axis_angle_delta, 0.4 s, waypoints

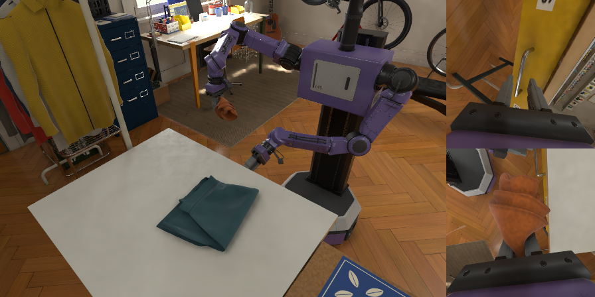R 483 -364 957, 0 0 -100, 100 0 0, 19. L 543 -156 732, 85 -21 -49, 50 0 87, 32. Base. Camera 1280 418 1567, -57 -55 -60, -66 75 -5

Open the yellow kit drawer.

right position: 0.0 0.0 0.0; rotation: 0.22 0.13 -0.97 0.2; gripper: 1.3
left position: 1.9 -0.5 -1.3; rotation: -0.63 0.24 -0.74 0.2
base: 0.0 0.0 0.0
